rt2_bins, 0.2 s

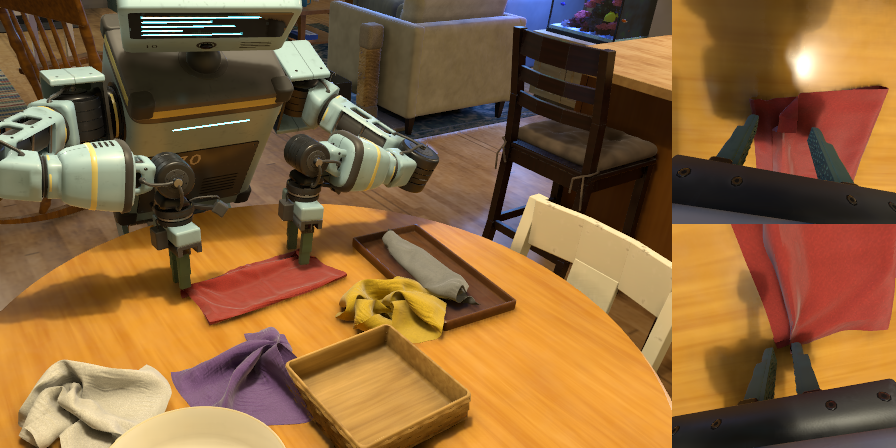R 405 -156 28, 8 0 -100, 99 9 8, 20. L 404 93 26, 3 -8 -100, 99 -11 4, 60. Base. Camera 1450 -469 717, -75 47 -47, 51 86 5

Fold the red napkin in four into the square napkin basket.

0 128 128 136 128 129 123 209 124 127 126 139 133 117 116 128 128 128
